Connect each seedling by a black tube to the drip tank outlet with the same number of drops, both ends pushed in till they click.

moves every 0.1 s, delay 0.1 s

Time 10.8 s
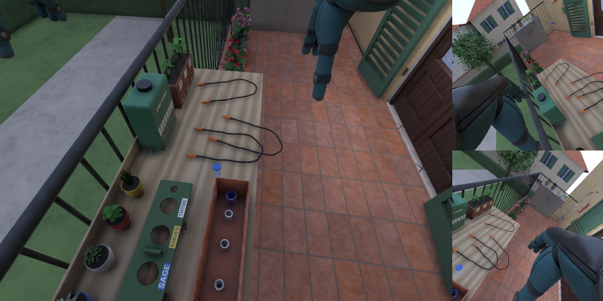C552 R531545330500600500514500599096t515488623i521606624m504606625r487607622e597535259 L427537341500600500486500401096t515512623i521394624m504394625r487393622e377517244 E508552

hold
Rm500498500
Ri498500500m500481499r500489501
Ri496500500m500456485r500458494
Ri495500500m502444462r502436467
Rm502457456r503448447
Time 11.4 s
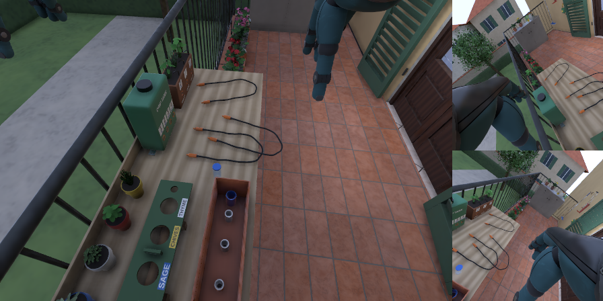C552 R531545330500600500514500599086t515488623i518605624m504574618r487579621e597535259 L427537341500600500486500401096t515512623i521394624m504394625r487393622e377517244 E508552

Ri498500500m502481468r502476456
Rm501495486r501496478
Rm500499493r500499493
Rt500501500i499499500m500500495r500500495
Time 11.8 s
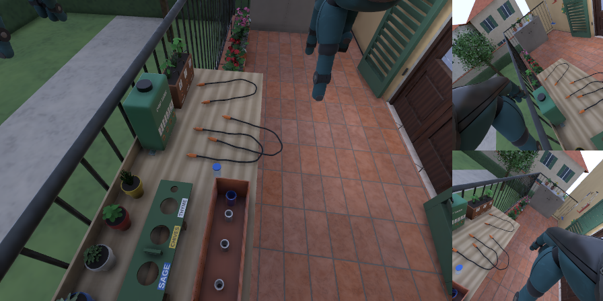C552 R531545330500600500514500599071t515488623i516605624m506543579r490540571e597535259 L427537341500600500486500401096t515512623i521394624m504394625r487393622e377517244 E508552

R505500497t500512501i499489501
R514500493t500512501
R520500490t500514499i500485496
R521500489t500511493i500487489
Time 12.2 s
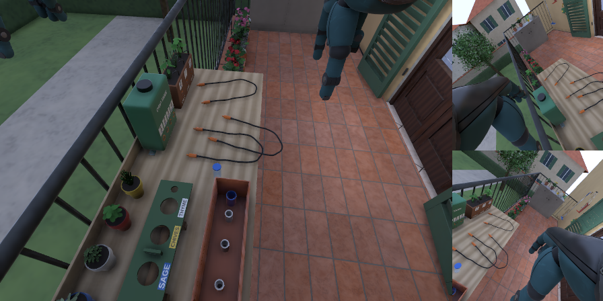C552 R535545328500600500514500599055t515499624i515595625m506544574r490540567e599535258 L427537341500600500486500401096t515512623i521394624m504394625r487393622e378517244 E508552

R516501492t500513486i501486483
Rt500511485i501489487
R501500499t501511488i502490493
Rt501512494i501490498
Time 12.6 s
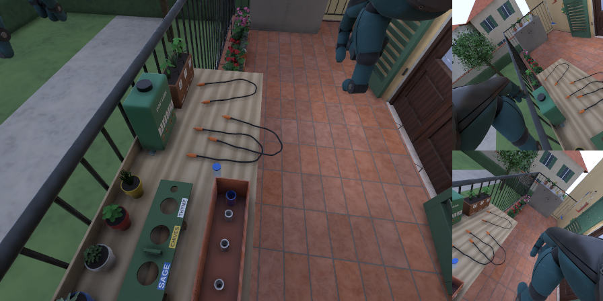C552 R540545326500600500514500599031t516514610i516577608m506544574r490540567e605537255 L427537341500600500486500401096t515512623i521394624m504394625r487393622e377517244 E508552

Rt501510498i501495500
Rt501504500i501496500
R500499500i500498500 L500499500
R500496500t500499500e500496500 L500496500e500496500
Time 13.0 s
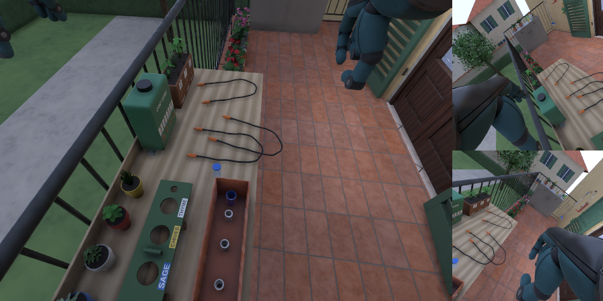C552 R540545326500600500514500599017t517524607i517569608m506544574r490540567e605537255 L427537341500600500486500401096t515512623i521394624m504394625r487393622e377517244 E508552

R500492500t500502500e500491500 L500491500e500491500
R500486500t500502499i501496499m500500499r500500499e500486500 L500486500e500486500
R500482500i500499500m501500500e500482500 L500482500e500482500
R500477500i500501500m500500501e499478500 L500478500e501479500
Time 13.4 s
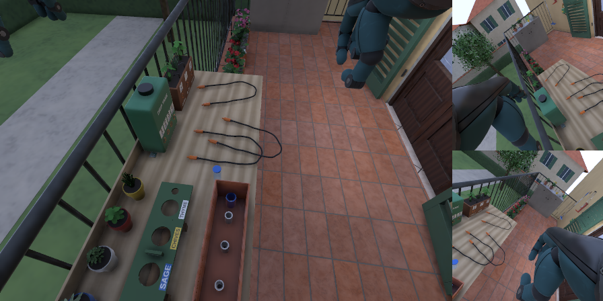C552 R540544326500600500514500599015t517525606i517567607m506544574r490540566e604538255 L427536341500600500486500401096t515512623i521394624m504394625r487393622e378518244 E508552

R500474500m500500501e498476500 L500474500e502477500
R500476500i500501500e499478500 L500476500e501478500
R500477500e499478500 L500477500e501478500
R500480500e500480500 L500480500e500480500
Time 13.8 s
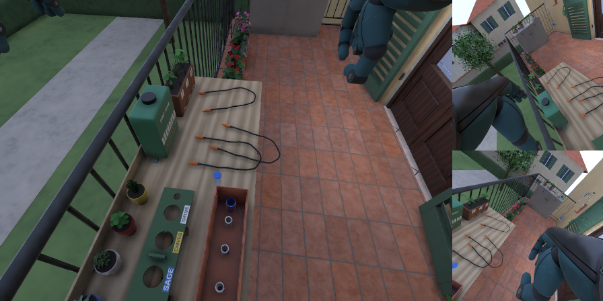C552 R540543326500600500514500599015t517526606i517568608m506544575r490540566e604537255 L427535341500600500486500401096t515512623i521394624m504394625r487393622e378518244 E508552

R500480500e500480500 L500480500e500480500
R500481500e500481500 L500481500e499480500
R500479500e500479500 L500480500e500479500
R500480500e500479500 L500480500e500480500
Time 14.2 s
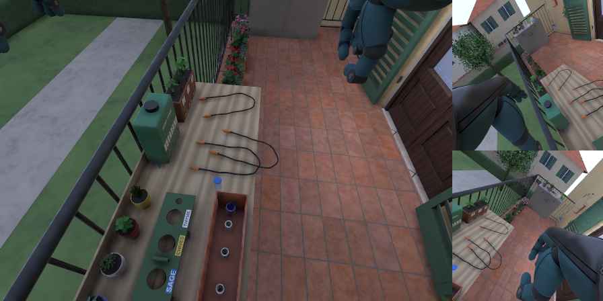C552 R540543326500600500514500599015t517526606i517568608m506544575r490540566e604537255 L427535341500600500486500401096t515512623i521394624m504394625r487393622e378518244 E508552

R500481500e500480500 L500480500e500480500
R500481500e500481500 L500481500e499480500
R500479500e500479500 L500480500e500479500
R500478500e500479500 L500478500e500479500
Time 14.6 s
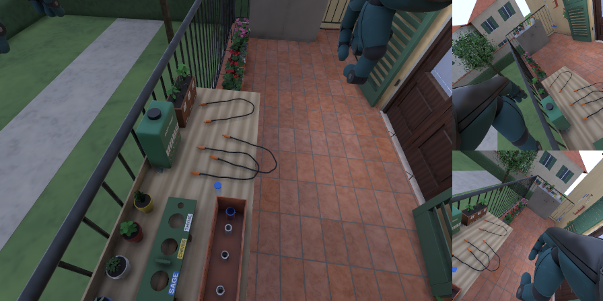C552 R540543326500600500514500599015t517526606i517568608m506544575r490540566e604537255 L427535341500600500486500401096t515512623i521394624m504394625r487393622e378518244 E508552

R500480500e500479500 L500479500e500479500
R500480500e500479500 L500480500e500479500
R500480500e500479500 L500480500e500480500
R500479500e500480500 L500480500e500480500
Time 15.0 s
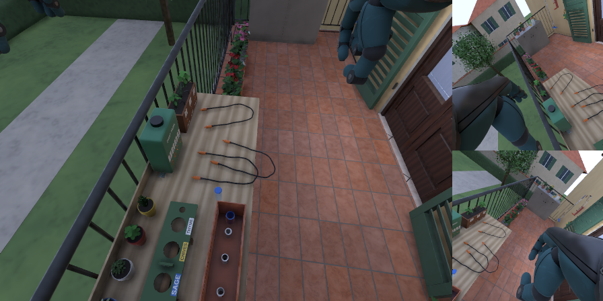C552 R540543326500600500514500599015t517526606i517568608m506544575r490540566e604537255 L427535341500600500486500401096t515512623i521394624m504394625r487393622e378518244 E508552

R500480500e500480500 L500481500e500480500
R500480500e500480500 L500480500e500480500
R500480500e500480500 L500479500e500480500
R500481500e500480500 L500480500e500480500
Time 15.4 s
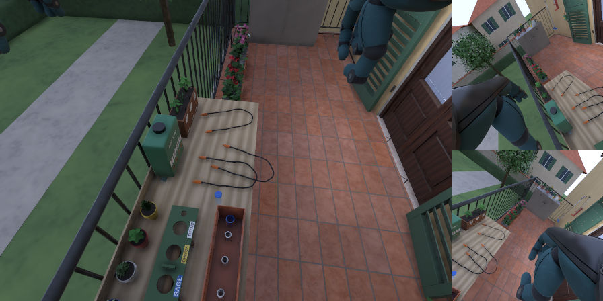C552 R540543326500600500514500599015t517526606i517568608m506544575r490540566e604537255 L427535341500600500486500401096t515512623i521394624m504394625r487393622e378518244 E508552

R500481500e500481500 L500481500e499480500
R500483500e501481500 L500484500e498481500
R500487500e502484500 L500488500e497484500
R500493500e502491500 L500493500e498490500
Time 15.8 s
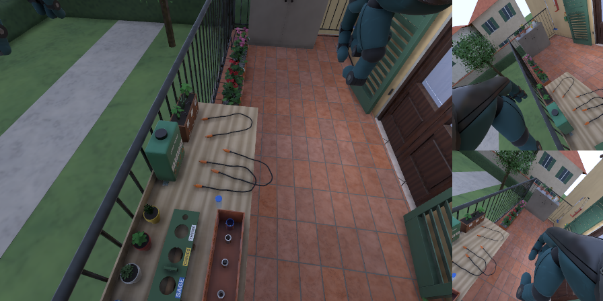C552 R540544326500600500514500599015t517526606i517568608m506544575r490540566e604537255 L427536341500600500486500401096t515512623i521394624m504394625r487393622e378518244 E508552

hold
hold
hold
B503500504
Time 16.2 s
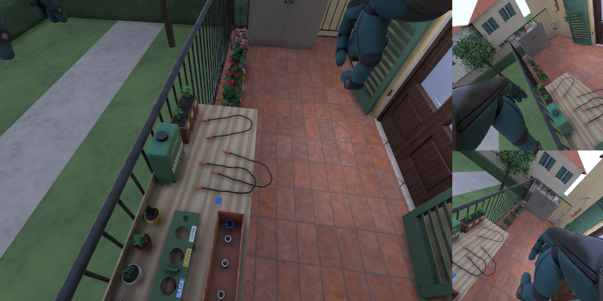C552 R540545326500600500514500599015t517526606i517568608m506544575r490540566e605537255 L427537341500600500486500401096t515512623i521394624m504394625r487393622e377517244 E508552

B510500511
B519500521
B529500531
B537499540
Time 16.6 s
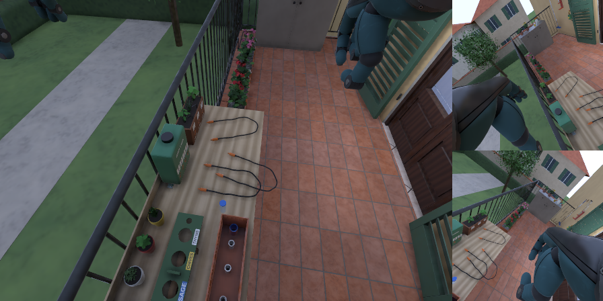C552 R540545326500600500514500599015t517526606i517568608m506544575r490540566e605537252 L427537341500600500486500401096t515512623i521394624m504394625r487393622e378517244 E508552

B545497547
B552495554
B558493561
B562490566
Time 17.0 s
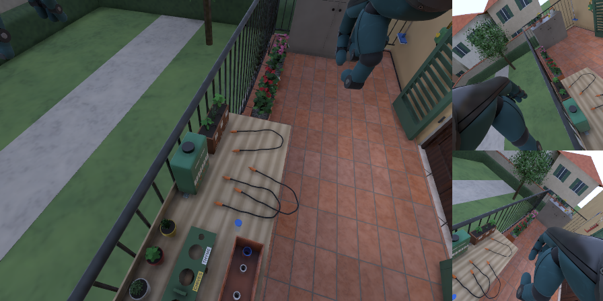C552 R540545326500600500514500599015t517526606i517568608m506544575r490540566e605537249 L427537341500600500486500401096t515512623i521394624m504394625r487393622e377517243 E508552

B566486570
B568482572
B568478573
B566474572
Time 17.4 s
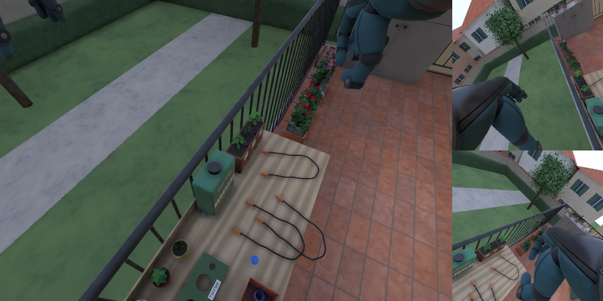C552 R540545326500600500514500599015t517526606i517568608m506544575r490540566e604537248 L427537341500600500486500401096t515512623i521394624m504394625r487393622e377518243 E508552

B562471571
B558470568
B553470564
B546470558
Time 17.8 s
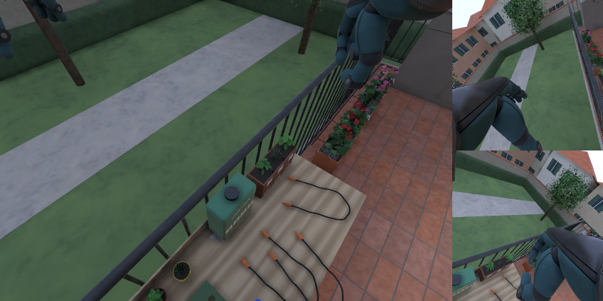C552 R540545326500600499514501599015t517526606i517568608m506544575r490540566e604537250 L427537341500600500486500401096t515512623i521394624m504394625r487393622e376518244 E508552

B539471551
B532475544
B525479536
B518484527
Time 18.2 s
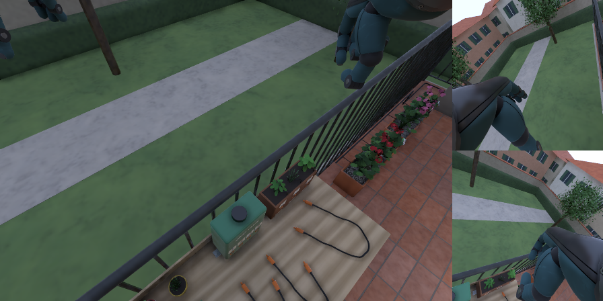C552 R540545326500600500514500599015t517526606i517568608m506544575r490540566e604537252 L427537341500600500486500401096t515512623i521394624m504394625r487393622e377518244 E508552

B511489517
hold
hold
hold
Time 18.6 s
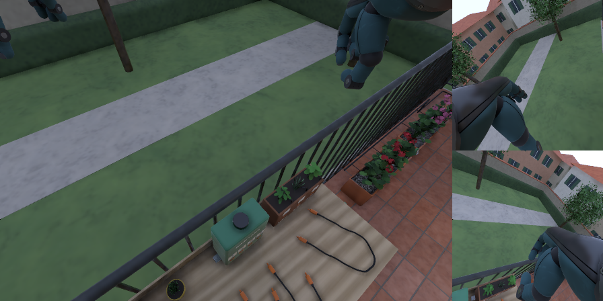C552 R540545326500600500514500599015t517526606i517568608m506544575r490540566e604537255 L427537341500600500486500401096t515512623i521394624m504394625r487393622e377517244 E508552

hold
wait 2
E499501
E483509
E455523
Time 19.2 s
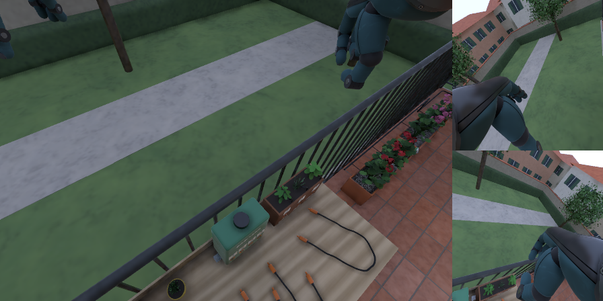C552 R540545326500600500514500599015t517526606i517568608m506544575r490540566e605537255 L427537341500600500486500401096t515512623i521394624m504394625r487393622e377517244 E508552

E425538
E408547
E412545
E437532
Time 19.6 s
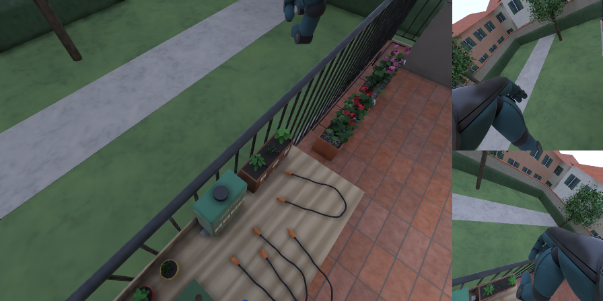C559 R517543335500600500489500599015t517526606i517568608m506544575r490540566e597535282 L403535322500600500511500401096t515512623i521394624m504394625r487393622e379516216 E494559

hold
hold
hold
hold
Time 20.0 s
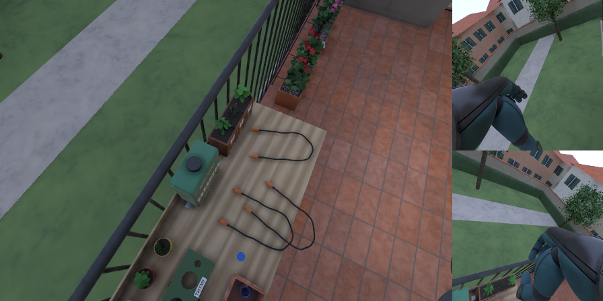C566 R496542339500600500468500595015t517526606i517568608m506544575r490540566e585534304 L387534302500600500532500405096t515512623i521394624m504394625r487393622e387515193 E481566

hold
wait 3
R498502499499500502500
R495504498498501504500
R492506498496501506500
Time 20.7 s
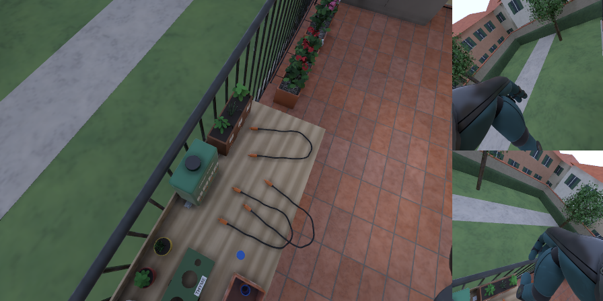C566 R494543338498600499468501595015t517526606i517568608m506544575r490540566e585534305 L387534302500600500532500405096t515512623i521394624m504394625r487393622e387515193 E481566

R489507497494502508500e502506502
R487510495492503511500e504505501
R484512493491503513500e505508502
R482512491489504515500e504511503
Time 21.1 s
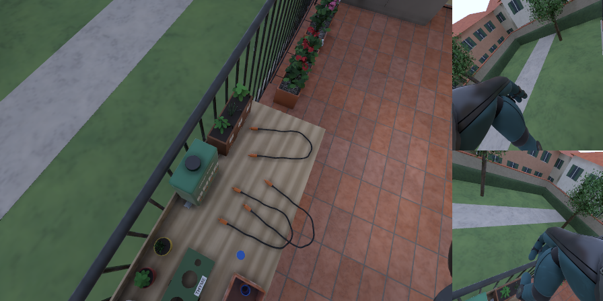C566 R489546336485598490471506596015t517526606i517568608m506544575r490540566e586536305 L387534302500600500532500405096t515512623i521394624m504394625r487393622e387514193 E481566

R480511490486505517500e504513504
R479511489483506519500e504514504
R478511487480507520500e506515503
R477510485477509521500e506517503
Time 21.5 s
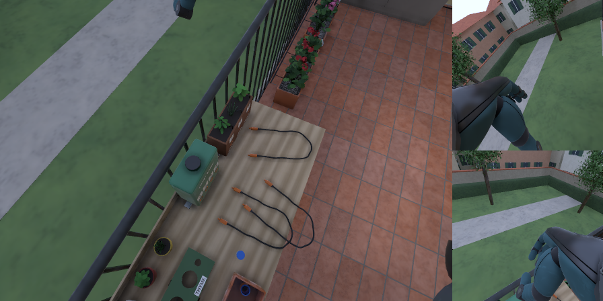C566 R479551331459587472475520595015t517526606i517568608m506544575r490540566e587542307 L387534302500600500532500405096t515512623i521394624m504394625r487393622e387514193 E481566

R477507485474510521500e506518503
R478504484471511522500e507519503
R480501485467513522500e508520502
R482498487463514522500e510521501
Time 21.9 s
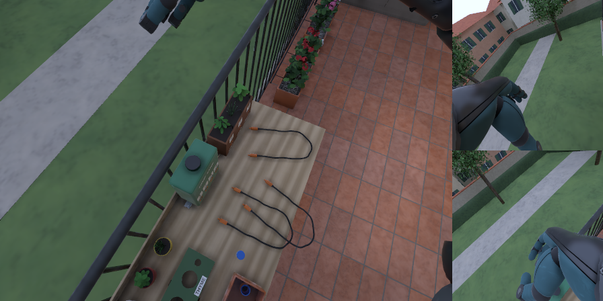C566 R469552324431554452479549585015t517526606i517568608m506544575r490540566e590549308 L387534302500600500532500405096t515512623i521394624m504394625r487393622e387515193 E481566

R485496489460514521500e508522501
R488494492456515520500e509523500
R491494497453515520500e512523498
R495493503450515519500
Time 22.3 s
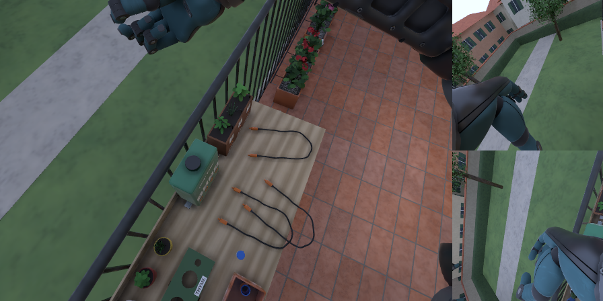C566 R462548320411498454474584548015t517526606i517568608m506544575r490540566e593558308 L387534302500600500532500405096t515512623i521394624m504394625r487393622e387514193 E481566

R499494508447515518500
R502496512444514517500
R506500517442513516500
R509504522440512516500
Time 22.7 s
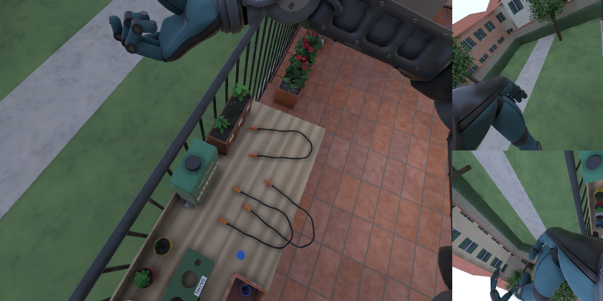C566 R462543325412453495454587484015t517526606i517568608m506544575r490540566e598567307 L387533302500600500532500405096t515512623i521394624m504394625r487393622e387514193 E481566

R512509525439512516500
R515516527439511516500
R518522528439511517500
R520528529439510518500
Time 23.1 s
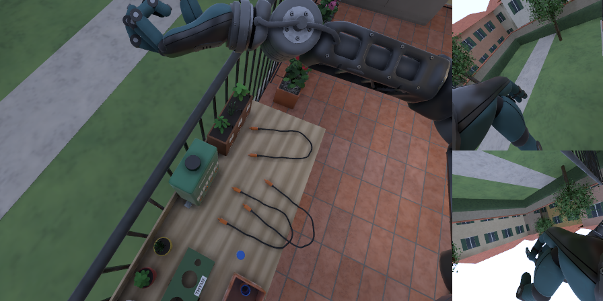C566 R468549338428457554431534436015t517526606i517568608m506544575r490540566e604575304 L387533302500600500532500405096t515512623i521394624m504394625r487393622e387514193 E481566

R521534527440510519500e511522489
R523539525441511519500e513517488
R525542521442512520500e513514488
R526547518444513521500e512514488
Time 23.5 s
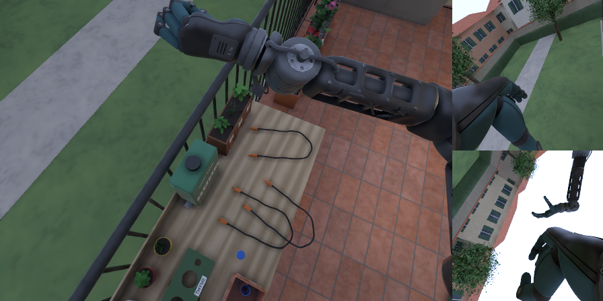C566 R478566351446504584422459452015t517526606i517568608m506544575r490540566e609584299 L387534302500600500532500405096t515512623i521394624m504394625r487393622e387515193 E481566

R526549514447514521500e511512488
R527550510450516521500e511511488
R528551506453517520500e510510488
R529551503456519520500e511509488
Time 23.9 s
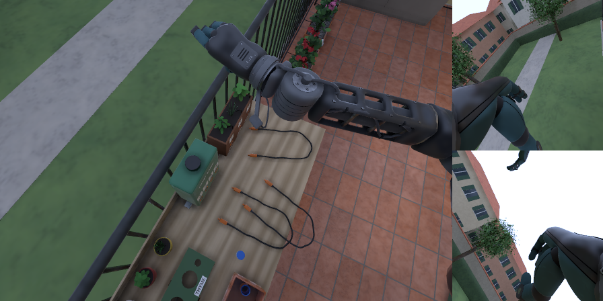C566 R490589355455551573439423516015t517526606i517568608m506544575r490540566e614589294 L387534302500600500532500405096t515512623i521394624m504394625r487393622e387514193 E481566

R530549500459520519500e511506488
R530548496463521517500e510506488
R530546493466521515500e509505489
R529543491469522513500e509504490
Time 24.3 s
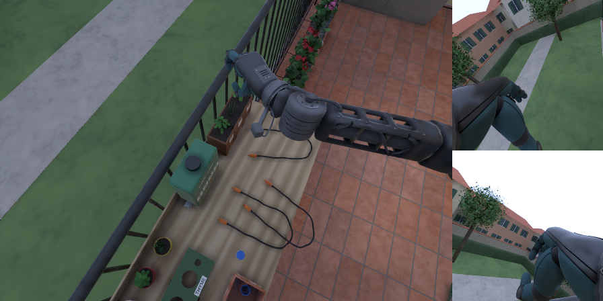C566 R503611354456575549472437573015t517526606i517568608m506544575r490540566e619593289 L387534302500600500532500405096t515512623i521394624m504394625r487393622e387515193 E481566

R529540489472522512500e508502491
R528536488476521510500e508501491
R526533487479520508500e507502492
R524529487481519506500e506502493
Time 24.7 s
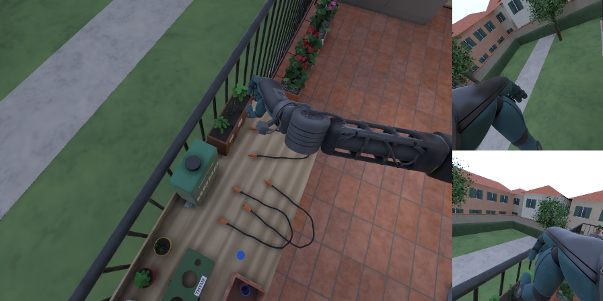C566 R515627348455583532508468595015t517526606i517568608m506544575r490540566e623594284 L387534302500600500532500405096t515512623i521394624m504394625r487393622e387515193 E481566

R522526487484517505500e505501494
R520521487487515504500
R518517489489513503500
R514514491491511502500
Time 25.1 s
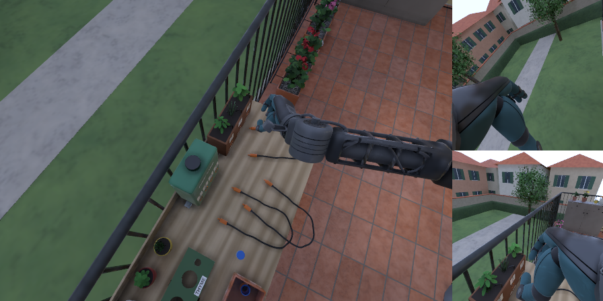C566 R524638342455586524533491594015t517526606i517568608m506544575r490540566e625594282 L387534302500600500532500405096t515512623i521394624m504394625r487393622e387514193 E481566

R510511493494508501500
R507507494496506501500
R505504497
R502501499499501500500
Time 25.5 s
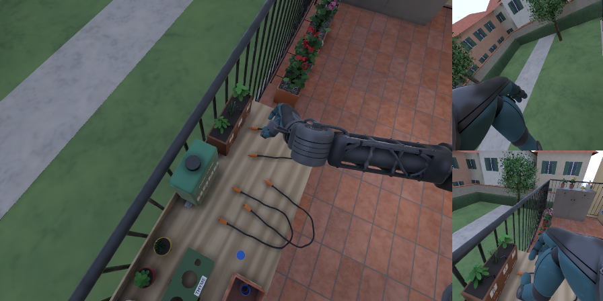C566 R529642339456587522543500590015t517526606i517568608m506544575r490540566e627594280 L387534302500600500532500405096t515512623i521394624m504394625r487393622e387514193 E481566

R500500500
hold
hold
R500509493
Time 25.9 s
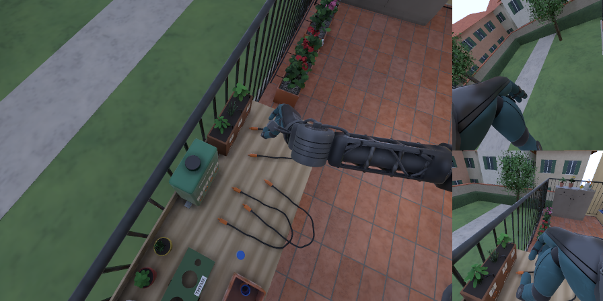C566 R529642339456587521544500590015t517526606i517568608m506544575r490540566e627594280 L387534302500600500532500405096t515512623i521394624m504394625r487393622e387514193 E481566

R499519484
R498530474500501500500
R498537469
R498541466
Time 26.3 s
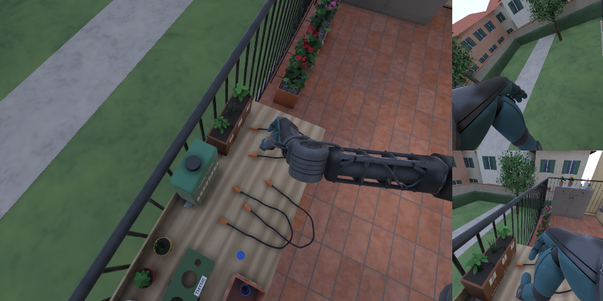C566 R528651331456587522544500590015t517526606i517568608m506544575r490540566e627597278 L387534302500600500532500405096t515512623i521394624m504394625r487393622e387514193 E481566

R499541466499501500500e497516491
R499541466e496517491
R498541466500501500500e495519490
R499542465
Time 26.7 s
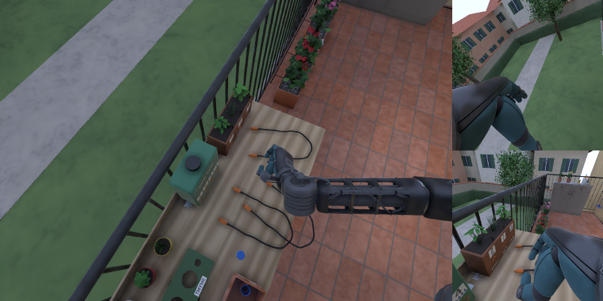C566 R528669317456587522545500589015t517526606i517568608m506544575r490540566e626604274 L387534302500600500532500405096t515512623i521394624m504394625r487393622e387514193 E481566

R499541465500501500500
R499541466
R498541466
R498541466500501500500e489521487
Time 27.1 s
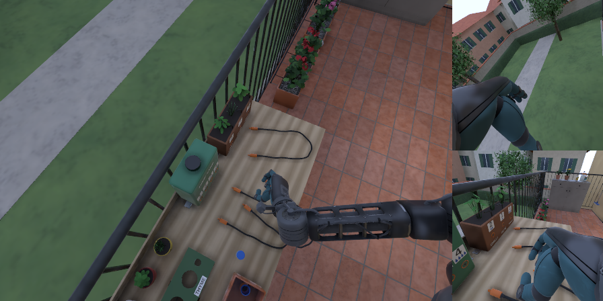C566 R527686302456587523546500589015t517526606i517568608m506544575r490540566e623613268 L387534302500600500532500405096t515512623i521394624m504394625r487393622e387514193 E481566

R499540466
R499534472500501500500
R499527478
R500515488
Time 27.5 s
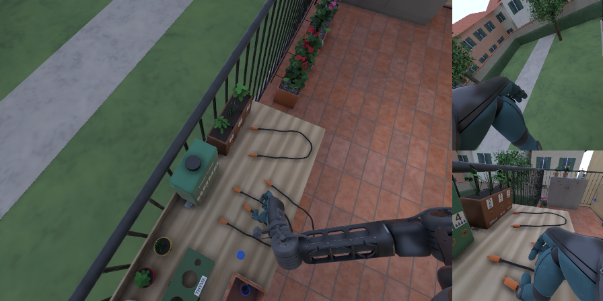C566 R527701289457587523547500588015t517526606i517568608m506544575r490540566e618622262 L387534302500600500532500405096t515512623i521394624m504394625r487393622e387514193 E481566

R500505496
hold
hold
R496502502499504500500
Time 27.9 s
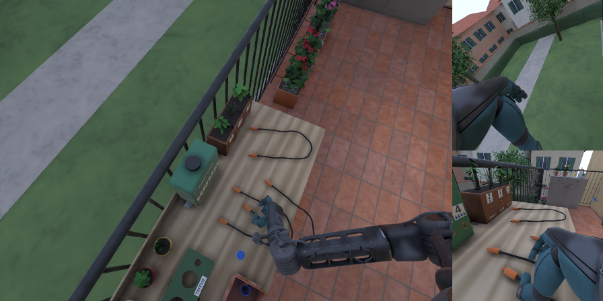C566 R527704286457587523547500588015t517526606i517568608m506544575r490540566e617624260 L387534302500600500532500405096t515512623i521394624m504394625r487393622e387515193 E481566

R493506503499507500500
R488508503499509500500
R488509503499511499500
R489510504499510499500e478516498
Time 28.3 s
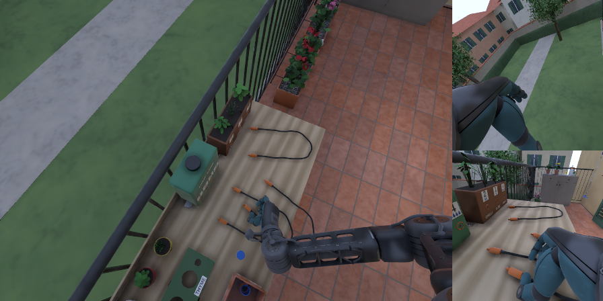C566 R523707288459587526556501583015t517526606i517568608m506544575r490540566e613628259 L387534302500600500532500405096t515512623i521394624m504394625r487393622e387515193 E481566

R490512504500509499500e480513499
R494513504 L501500500
R496513502500502500500
R499509501
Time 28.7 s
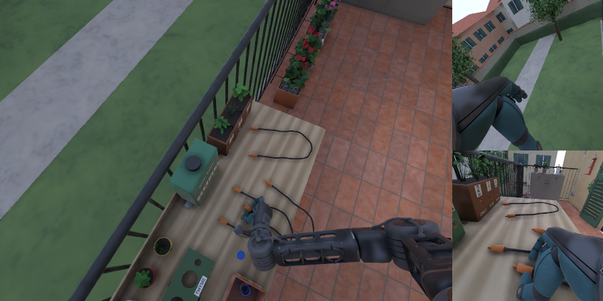C566 R520712289463588530564500577015t517526606i517568608m506544575r490540566e604634258 L387534302500600500532500405096t515512623i521394624m504394625r487393622e387514193 E481566

hold
hold
hold
R500500500t500505500i500495500
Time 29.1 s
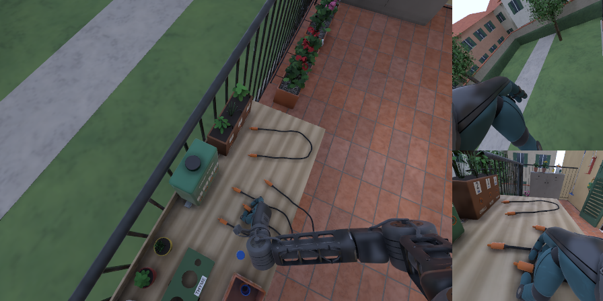C566 R520713289463588530565501576015t517526606i517568608m506544575r490540566e603635257 L387534302500600500532500405096t515512623i521394624m504394625r487393622e387514193 E481566

hold
Ri500495500
Ri501495500
Rt500501500i500495500
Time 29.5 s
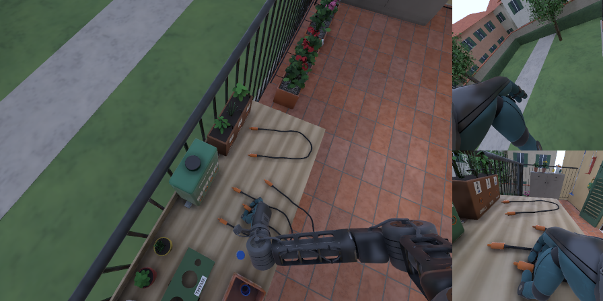C566 R520713289463588530565501576008t517530606i518563608m506543575r490540566e603635257 L387534302500600500532500405096t515512623i521394624m504394625r487393622e387514193 E481566

Rt500497500i500495500
Ri500495500
Ri501495500
Ri501495500
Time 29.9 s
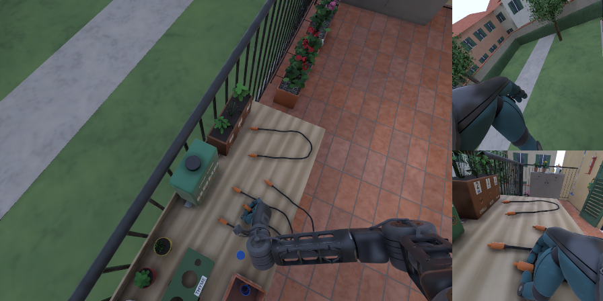C566 R520713289463588530565501576007t517528606i518558608m506543575r490540566e603635257 L387534302500600500532500405096t515512623i521394624m504394625r487393622e387514193 E481566

Ri501495500
Ri500495499
Rt501505499i501495497m500500499
Rt502516494i503487491m500500497r500500498
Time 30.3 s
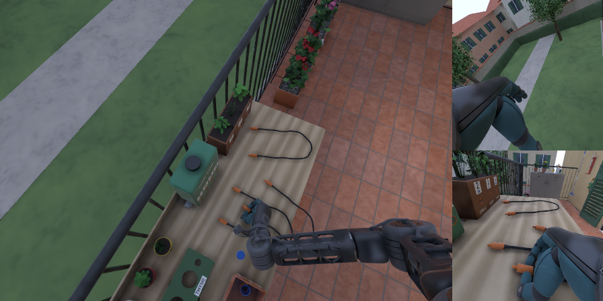C566 R520713290463588530565501576006t517527606i519553608m506543575r490540566e603635257 L387534302500600500532500405096t515512623i521394624m504394625r487393622e387514193 E481566

Rt503525487i505480483r500500497
R499496500t503526484i506477480m500500497
R499488500499499500500t503527482i507474478m500500497r500500497
R492478501497497502500t503526482m500500497r500500497
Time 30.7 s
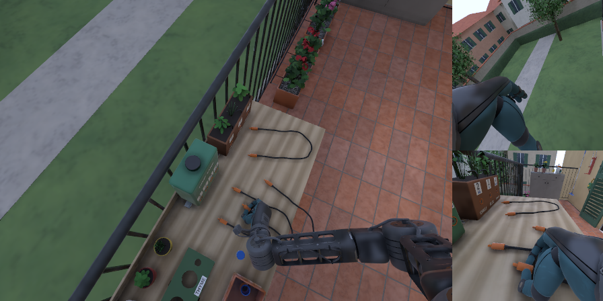C566 R520712289463588530564501577002t518532607i519554609m506544571r490540563e603635257 L387534302500600500532500405096t515512623i521394624m504394625r487393622e387514193 E481566

R482470503494495505500i507473476m500500497
R469473503491492507500m500500497r500501497e499495515
R458483503488490508500e489499517
R451493504487490509500i507473475m500500497r500501497e481503515
